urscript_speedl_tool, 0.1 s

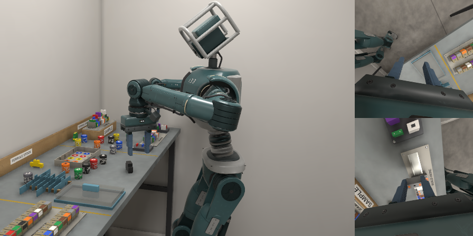R -116 472 1975, -1 100 -1, 97 1 -26, 35. L -113 378 1122, 1 100 0, -87 1 -50, 50. Base. Camera 1457, 1 23 97, 100 -4 0

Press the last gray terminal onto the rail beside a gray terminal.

speedl(in_tool([-0.013, 0.014, 0.015, 0.00, 0.00, -0.08]), a=5) # right
rq_move(204) # right
speedl(in_tool([0.000, 0.000, 0.000, 0.00, 0.00, 0.00]), a=5) # left
rq_move(140) # left
set_base([0.000, 0.000, 0.00])
